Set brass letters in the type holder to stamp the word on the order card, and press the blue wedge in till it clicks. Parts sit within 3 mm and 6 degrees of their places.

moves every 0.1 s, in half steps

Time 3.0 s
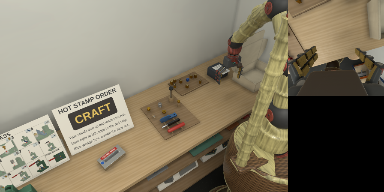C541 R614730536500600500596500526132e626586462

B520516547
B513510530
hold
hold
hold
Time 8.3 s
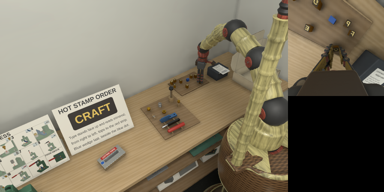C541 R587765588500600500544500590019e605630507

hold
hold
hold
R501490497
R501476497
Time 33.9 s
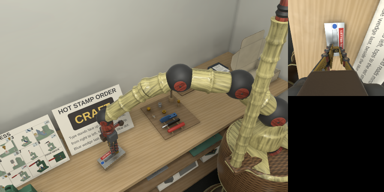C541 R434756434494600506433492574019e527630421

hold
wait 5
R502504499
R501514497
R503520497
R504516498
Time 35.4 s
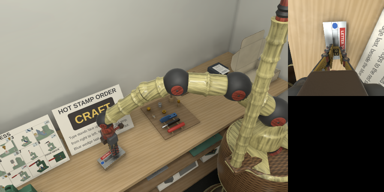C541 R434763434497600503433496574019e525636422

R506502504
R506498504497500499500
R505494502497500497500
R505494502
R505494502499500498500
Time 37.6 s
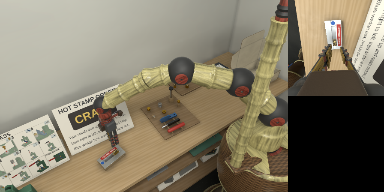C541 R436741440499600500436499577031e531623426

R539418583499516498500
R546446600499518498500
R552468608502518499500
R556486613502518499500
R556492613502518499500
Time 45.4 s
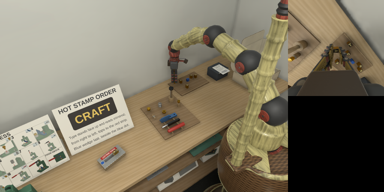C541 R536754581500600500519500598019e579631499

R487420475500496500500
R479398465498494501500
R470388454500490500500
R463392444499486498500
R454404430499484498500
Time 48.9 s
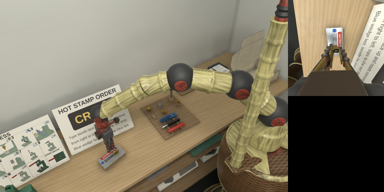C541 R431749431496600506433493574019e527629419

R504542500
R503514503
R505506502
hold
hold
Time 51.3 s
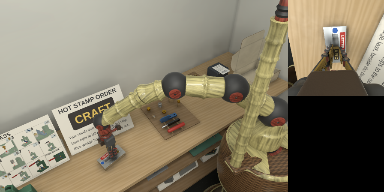C541 R431764432498600502433497574019e523639422

R505494502497500497500
R505496502497500497500
hold
hold
R504498500502500499512
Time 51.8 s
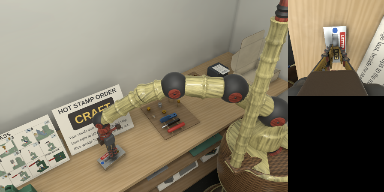C541 R431764432499600500433500574019e523640423

hold
hold
hold
hold
R504496500
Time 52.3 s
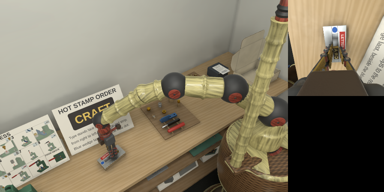C541 R431764432500600500433500574027e522640423

hold
hold
R503492497
R502476499
R507454501
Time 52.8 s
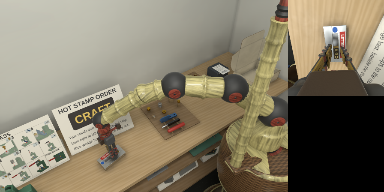C541 R431763432500600500433500574031e523639423

R526430515
R549418529
R577428548
R597452561
R608476567
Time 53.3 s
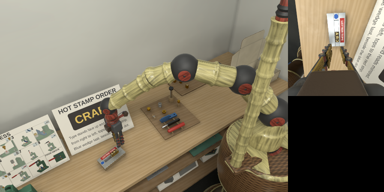C541 R445747442499600500433499574031e534620427

R609490569
R609496569
R609496569
R610496571
R611496573
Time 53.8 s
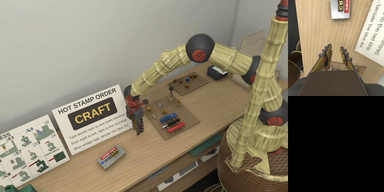C541 R473746460499600500433499574031e549607436

R607496575499502498500
R605498575
R604498578
R602498579
R599496582
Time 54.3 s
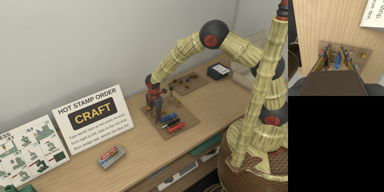C541 R499746480499600499434500575031e563600446

R598496585
R595496588
R592496591
R589498593
R588498596501502497500
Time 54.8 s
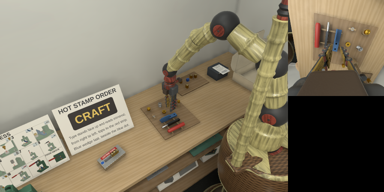C541 R523746503499600499434500575031e575598457

R585496599
R581496601
R577496602
R573496606
R570498610
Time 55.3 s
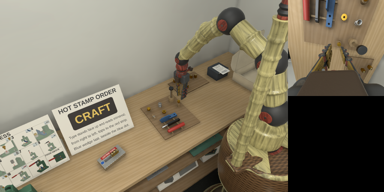C541 R543746530499600499435500576031e585600470

R569498612
R563496615504502498500
R559496616
R557496617
R556498618
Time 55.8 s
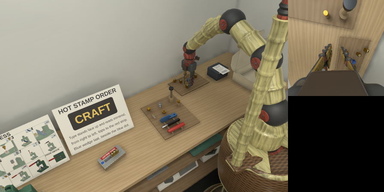C541 R559746559500600499435500576031e592608486

R556498618
R555498616
R557498615
R557504615
R554516614502502499500
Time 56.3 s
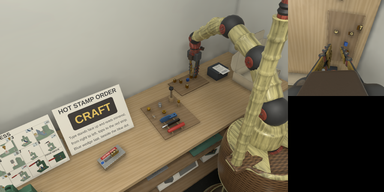C541 R573746590500600499435500576031e599623502

R550528605
R536542576
R521548541
R508536514
R501518502
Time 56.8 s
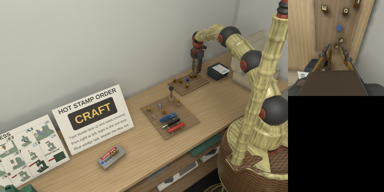C541 R581757607500600499436501577031e602642513

R499502498503500501500
hold
R501498497
hold
hold
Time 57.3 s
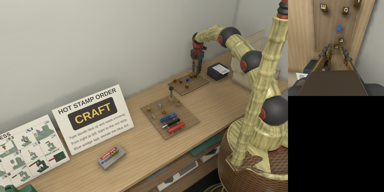C541 R581758607500600500436500577031e602642514

hold
R498496496
R498496494
hold
hold
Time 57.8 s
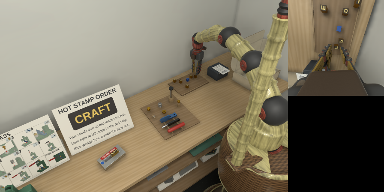C541 R581758606500600500436500577031e602642513

hold
R499510498
R498522496
R498530496
R501526497
R501520497
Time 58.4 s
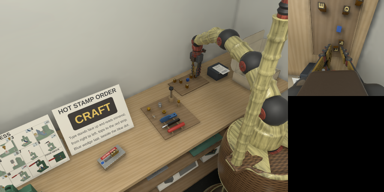C541 R580763606500600500436500577031e601646514

R501512497
R501504497
hold
hold
R501496497502500499469
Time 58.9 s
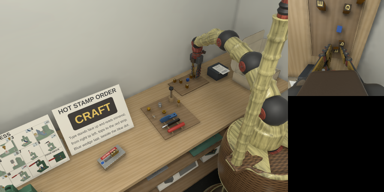C541 R580766606500600500436500577031e601647515

hold
R501496497500500500500
hold
hold
hold
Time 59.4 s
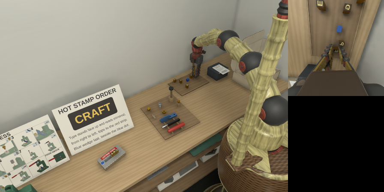C541 R580766606500600500436500577020e601647515

hold
hold
hold
hold
R501494497
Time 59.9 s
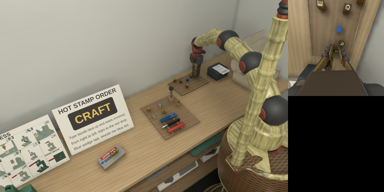C541 R580766606500600500436500577019e601647515

R501484497
R501468497
R501446497
R501436497
R501454497
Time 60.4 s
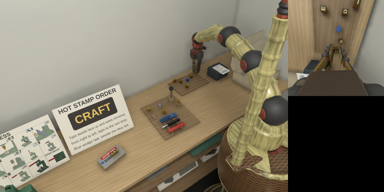C541 R580755606500600500436500577019e602641513

hold
hold
hold
hold
hold
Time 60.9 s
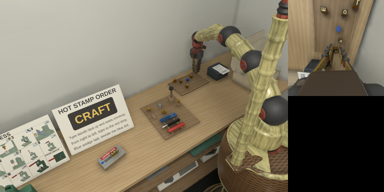C541 R580755607500600500436500577019e602641513

R502494495
hold
R503496497
hold
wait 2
R489484485
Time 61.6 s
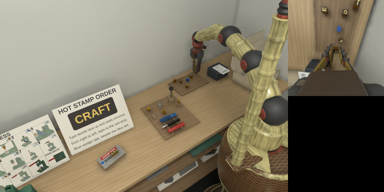C541 R580755606500600500436500577019e602640513

R477474466
R464466439
R456468414
R453476394
R458484383
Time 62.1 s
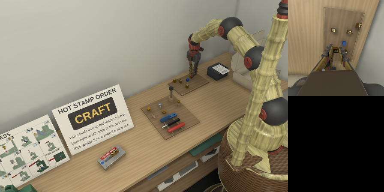C541 R570749586500600501436499577019e597624502

R462492377499498503500
R464494376
R465496376
R465496376498500501500
R462496377
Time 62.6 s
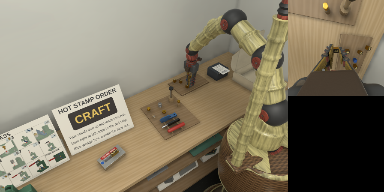C541 R560749555499600502435498576019e593608485

R459496376
R456496380501498502500
R453496381
R449496383
R445496384
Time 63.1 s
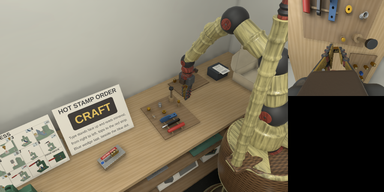C541 R548749524499600503435497576019e587599468

R442498388499500503500
R437496390
R433496391499498503500
R427496394
R423496398
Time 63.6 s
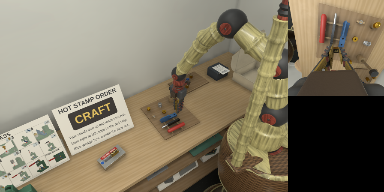C541 R530749495498600504434496575019e580595453

R418496402499500503500
R413496406
R410498410499498503500
R404496415
R401496418500500504500
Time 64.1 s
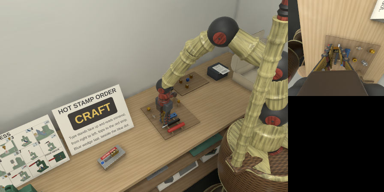C541 R507749472498600505434495575019e568596441

R394494423500500504500
R392496428
R388496434
R386496439502498504500
R386496439
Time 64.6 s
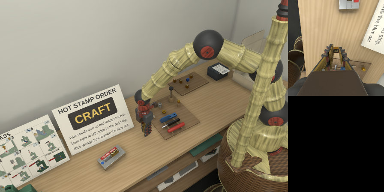C541 R479749454497600506433494574019e554603432

R386496439
R386496439
R385496442
R387496441500500504500
R387498441
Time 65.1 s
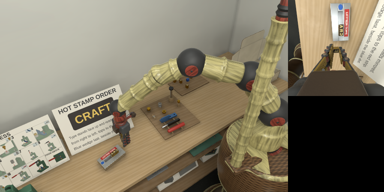C541 R449749439496600506433493574019e538616424

R389498442502500504500
R397502445
R422510459
R452518474
R480520489
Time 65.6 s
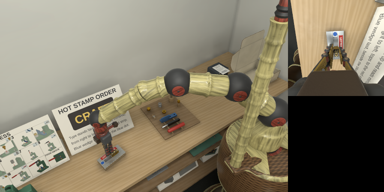C541 R428753428496600506433492574019e525633418

R497520497
R503514501
R502508499
R502500499
hold
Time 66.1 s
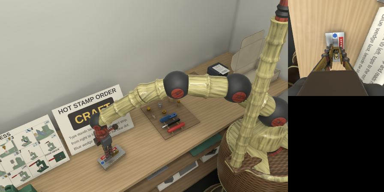C541 R427756428495600506433492574019e524636418

hold
hold
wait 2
R504496500
R505496502
hold
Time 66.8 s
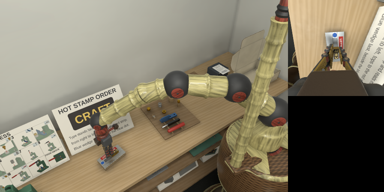C541 R428756428495600506433492574019e524635418

hold
hold
R503506497
R503514497
R504520498
R502514499
